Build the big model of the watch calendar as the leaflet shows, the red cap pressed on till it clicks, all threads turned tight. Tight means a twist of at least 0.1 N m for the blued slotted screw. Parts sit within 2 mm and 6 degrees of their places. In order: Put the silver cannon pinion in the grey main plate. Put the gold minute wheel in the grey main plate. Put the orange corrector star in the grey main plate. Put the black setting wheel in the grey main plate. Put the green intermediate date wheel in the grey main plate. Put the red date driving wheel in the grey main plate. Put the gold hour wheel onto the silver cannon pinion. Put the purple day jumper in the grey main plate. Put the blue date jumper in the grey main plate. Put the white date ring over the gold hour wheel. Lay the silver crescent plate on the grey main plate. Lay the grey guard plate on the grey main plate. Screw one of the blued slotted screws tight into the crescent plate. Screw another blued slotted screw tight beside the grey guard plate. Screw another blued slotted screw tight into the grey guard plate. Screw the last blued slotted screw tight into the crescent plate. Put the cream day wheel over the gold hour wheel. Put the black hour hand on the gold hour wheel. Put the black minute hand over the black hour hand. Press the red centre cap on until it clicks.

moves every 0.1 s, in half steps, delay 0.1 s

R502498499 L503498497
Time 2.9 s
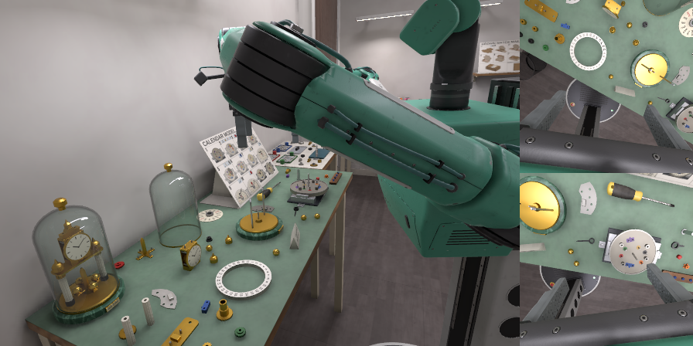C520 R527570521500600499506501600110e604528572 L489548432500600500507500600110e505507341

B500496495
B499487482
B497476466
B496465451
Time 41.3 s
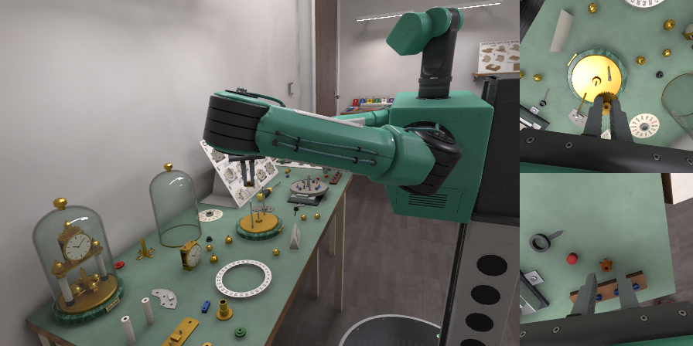C520 R570628587510599493558500582027e656575609 L487592476500600500400499491011e489527380

L572500600e496488608
L572500600e501492612
L572502600e509494613
L572504598e515498613
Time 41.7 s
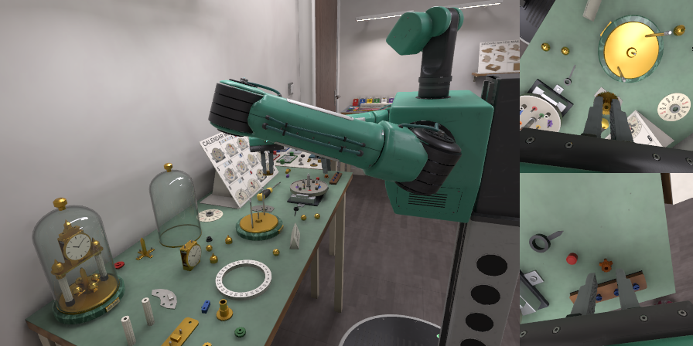C520 R570628587510599493558500582027e656574609 L505593501500600499400500491011e489523411

L572504598e522502612
L570508600e528506612
L570512600e534510612
L571516598e540516611
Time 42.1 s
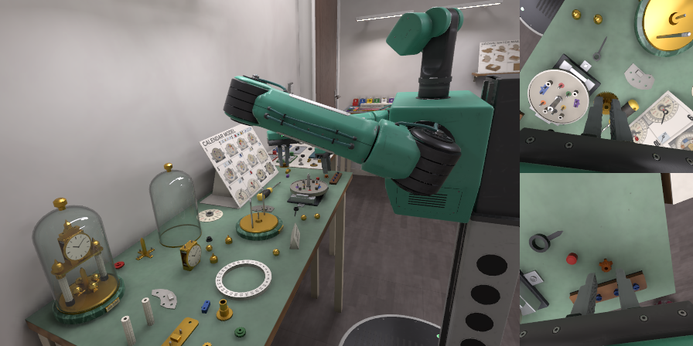C520 R570628587510599493558500582027e656575609 L519595521500600499400500491011e493523429

L569522595e545522608
R501498496 L566534591e547530600
L556546580e546536590
L537564550
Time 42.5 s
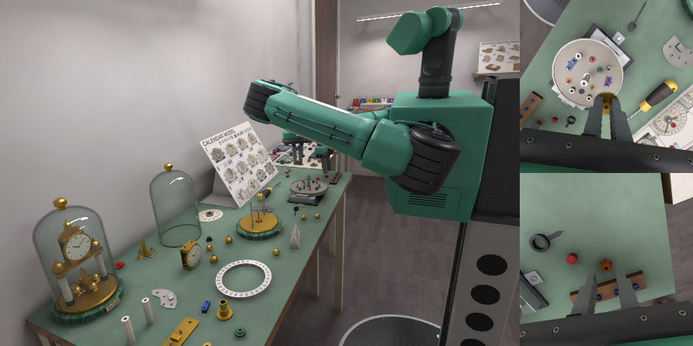C520 R570628587510599493558500582027e656574609 L533601542500600499400500491011e502527453

L516574520
L502566500
L499546496
L501522496
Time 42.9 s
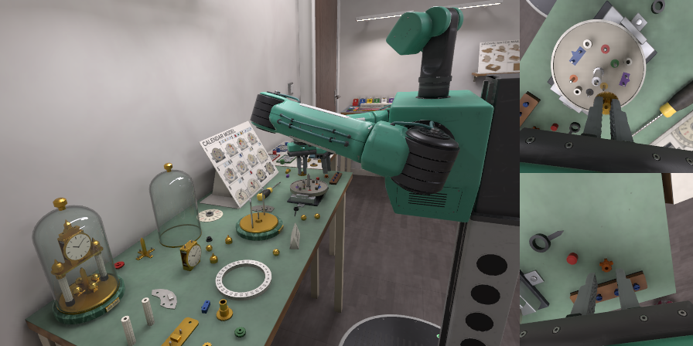C520 R569628587510599493558500582027e656574609 L537616547500600500400500491011e506536462

hold
hold
L499498498
hold
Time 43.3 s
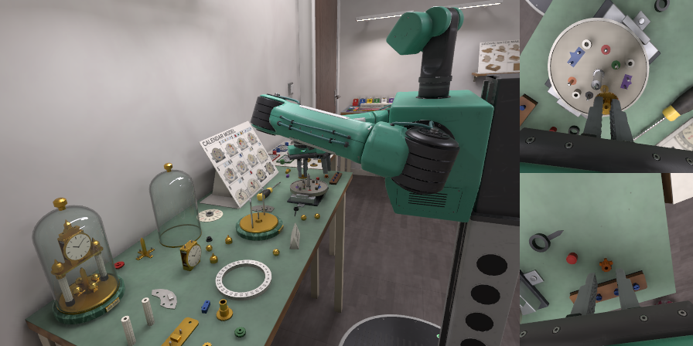C520 R570628587510599493558500582027e656574609 L537618547500600500400500491011e506538462

L501498496500498500500
L501498496
R501496496
hold
hold
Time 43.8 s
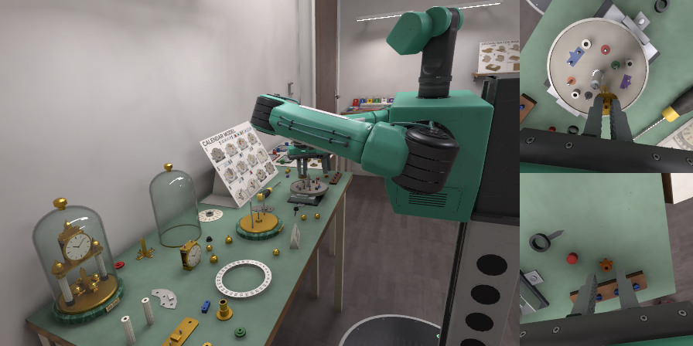C520 R570628587510599493558500582027e656574609 L537618547500600500400500490011e506538462

hold
L503500497
L505502495
L508504494
L510506492
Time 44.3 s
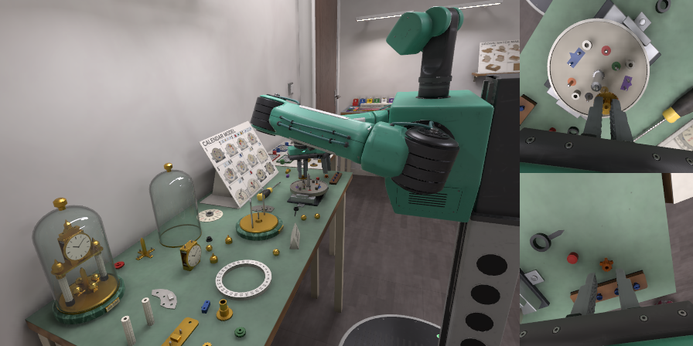C520 R570628587510599493558500582027e656574609 L537619547500600500400500490011e506538462

L508506492
L506506493
L503508495
L501508496
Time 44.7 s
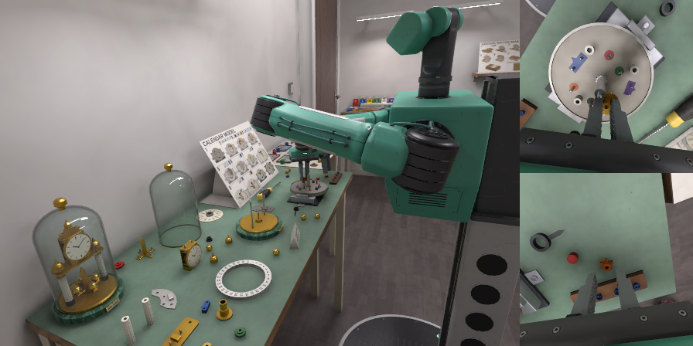C520 R570628587510599493558500582027e656574609 L539620546500600500400500490011e506538462

L500508498
L502508499
L502512500
L502510500
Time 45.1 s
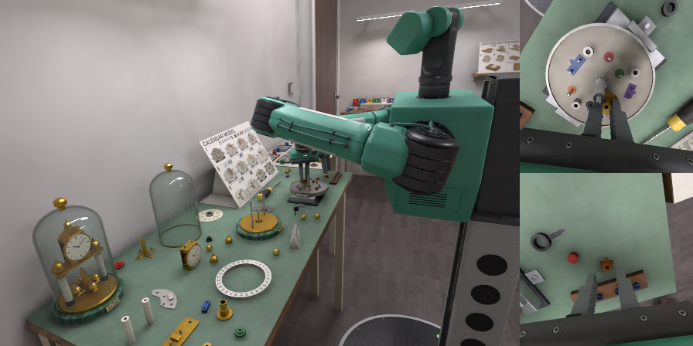C520 R570628587510599493558500582027e656574609 L538622545500600500400500490011e506539462

L502510500
L502510500
L502508500
L502504500
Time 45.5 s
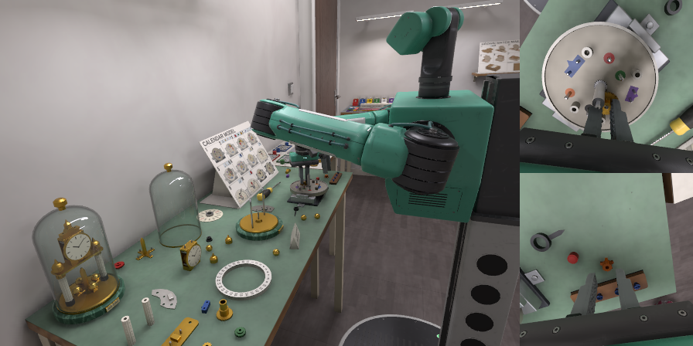C520 R570628587510599493558500582027e656574609 L538625545500600499400500490011e506541463

hold
hold
L500498498500500500500
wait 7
L500498498500500500510
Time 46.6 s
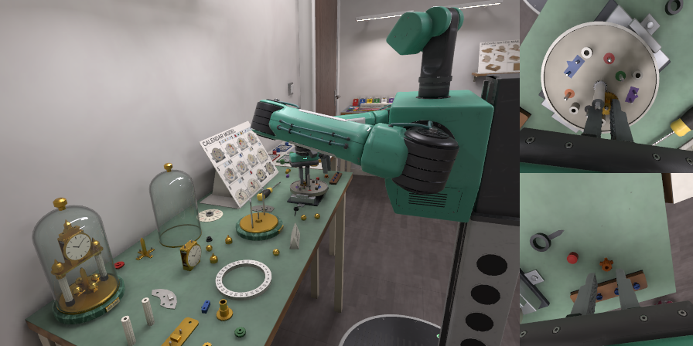C520 R570628587510599493558500582027e656574609 L538625545500600499400500490011e506541463

L500498498500500500507
hold
L501498496
R501500496 L501496496
R502508499 L500482498502500500500
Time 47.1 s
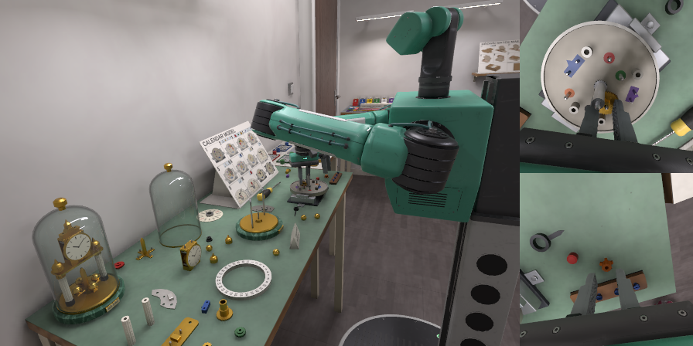C520 R570628587510599493558500582027e656574609 L538625545500600499400500490018e506541463

R504520501 L496468499502500500508
R504522501 L479460493
R502520499 L462462480500502500500
R500512498 L440464460498520500500
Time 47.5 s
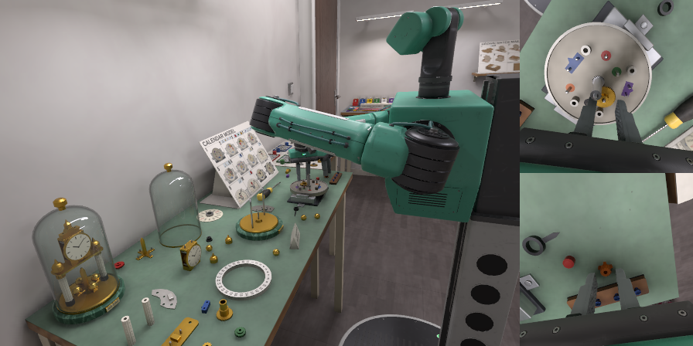C520 R570632587510599493558500582027e656575609 L536620545499600500400499490026e505538461

R500506498 L421468443496542499500
L413474429494556500500
R501498496500500500473 L410478422494562500500
L411484418493562502500
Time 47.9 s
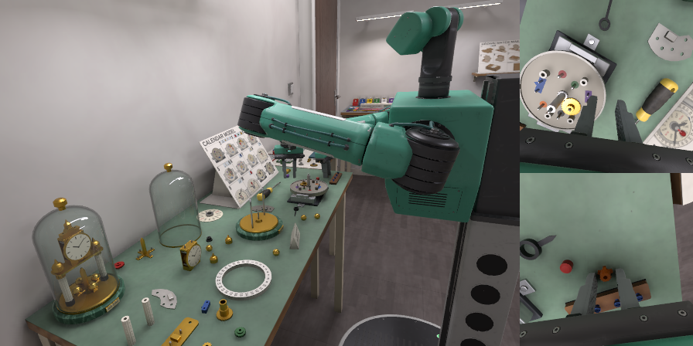C520 R570634587510599493558500582027e656576609 L520613534499600497401500517026e497536448

L410488416493562504500
L410492414493564504500
L413496412493564504500e476496422
R500498498 L415500411495564505500e479498419
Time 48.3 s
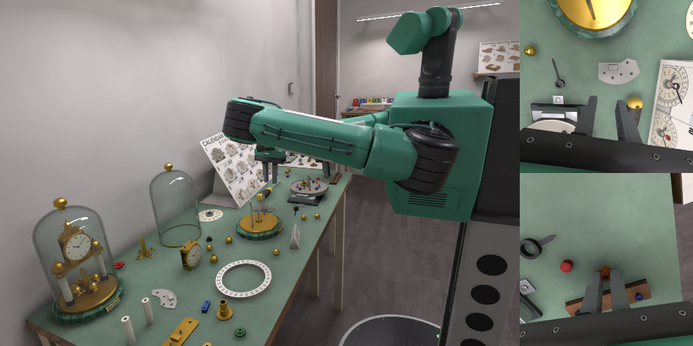C520 R570634587510599493558500582012e656575609 L498611514494600494424500565026e488535425

R500496498 L415502411495562505500e482502415
R501482496 L415506411496562507500e485506412
R499462496500502500500 L417508409496564507500e490508409
R495436486500516500500 L420514408498564508500e494512408
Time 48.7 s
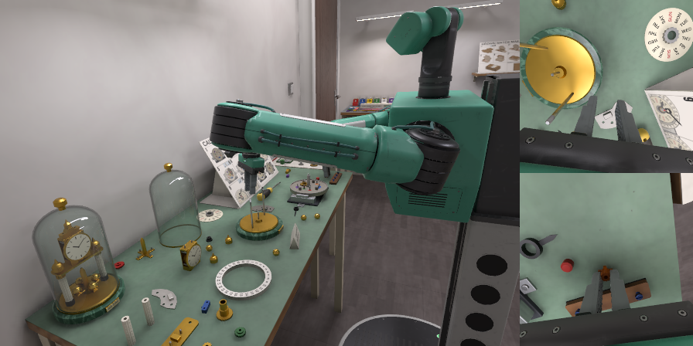C520 R570633587510599493558500582012e656575609 L481612498488599494456500590026e485535410

R488418474500532500500 L421518410498562508500
R479414452500542500500 L423524411500562508500
R470418431500546500500 L427532414500562506500
R463428415500548500500 L433542422500560506500
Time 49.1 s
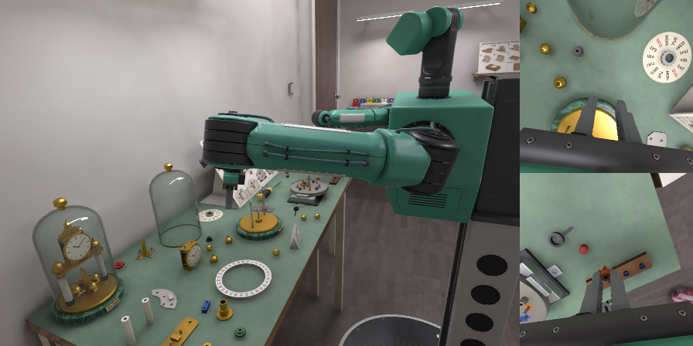C520 R567617582508599491573500568012e653574610 L464616479481598501502500600026e484539388

R459442407500548500500e410516505 L442550434500554506500
R457456401500548500500e406498506 L457548456501536504500
R455468398498548500500e403488503 L474540479501516502500
R460492405498546500500e407502493 L489524493500506502500
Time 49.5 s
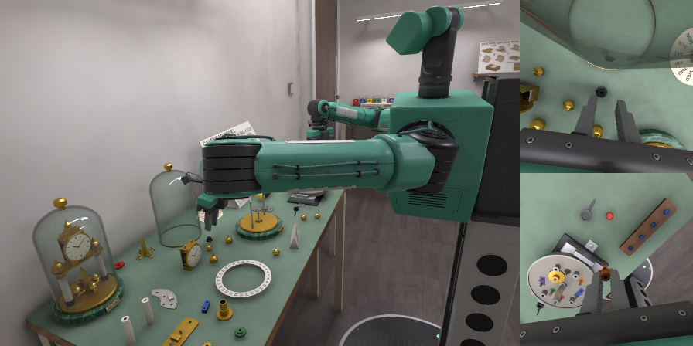C520 R558604562504599490592500538012e634577611 L451626465479597509539500592026e486546373

R463516415498540501500
R479544443500526502500 L502498500
R494564476500512500500
R501560494
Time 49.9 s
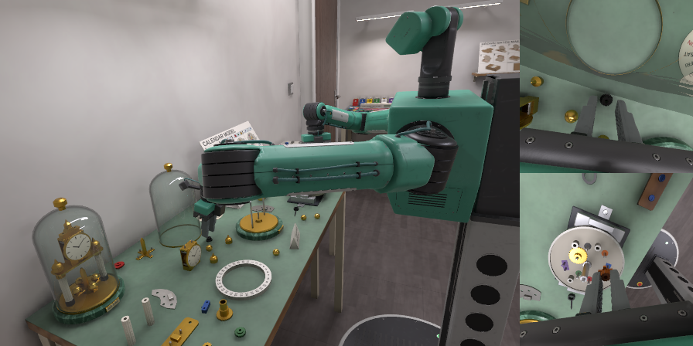C520 R551607545501599489599500511012e618580609 L449629464479597510542500591026e486547373

R502544500
R502524500
hold
hold
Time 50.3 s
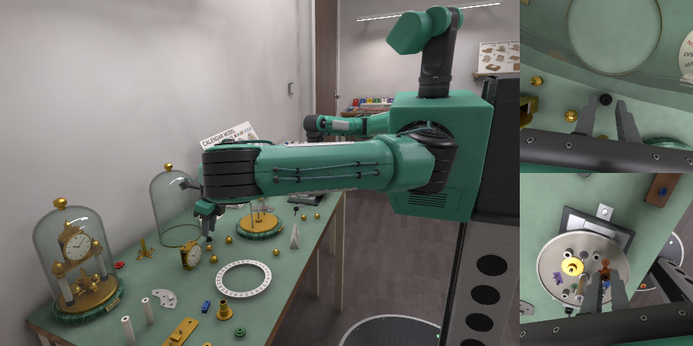C520 R550618544501599488600500509012e620584608 L449629464479597510542500591026e486547373

hold
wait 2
R502498500
R504498501
hold
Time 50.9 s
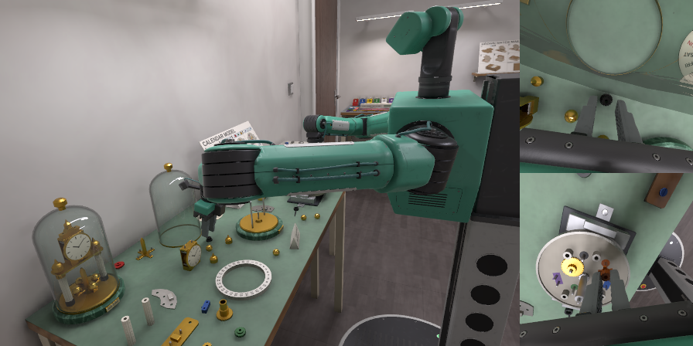C520 R550618544501599488600500509012e620584608 L449629464479597510542500591026e486547373

hold
hold
R500502498
R501506496
R501508496
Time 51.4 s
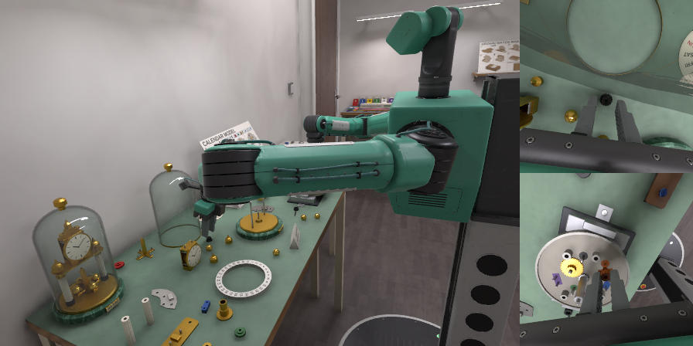C520 R551618544501599488600500509012e621584608 L449629464479597510542500591026e486547373

R502508499
R502508500
R502508500
R502508499
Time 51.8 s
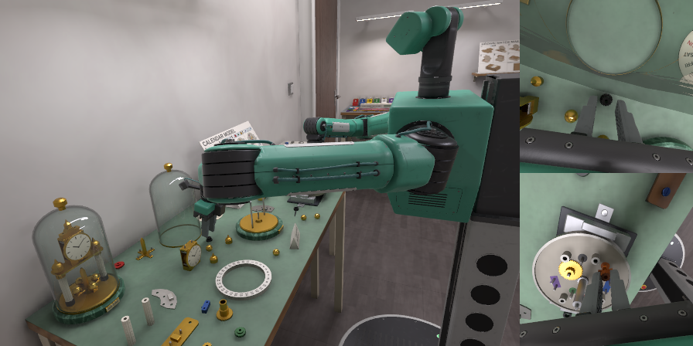C520 R551620544501599488600500509012e621585608 L449629464479597510542500591026e486547373

R502510499
R502510499
R502510499
R502510499
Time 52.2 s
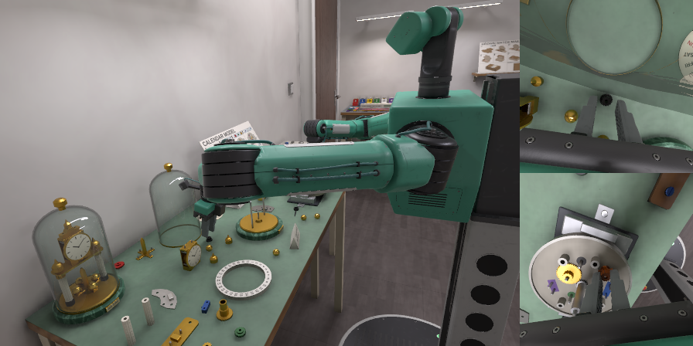C520 R551623544501599488600500509012e622586608 L449629464479597510542500591026e486547373

R502510499
R502506499
hold
hold
R502498499
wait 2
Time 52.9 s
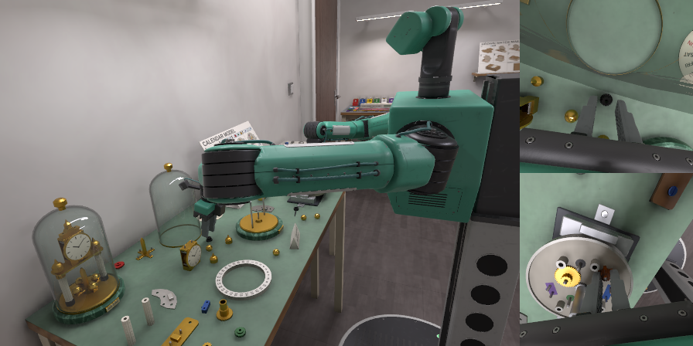C520 R551624544501599488600500509012e622586608 L449629464479597510542500591026e486547373

hold
R502498499500500500510
R502498499500500500506
hold
hold
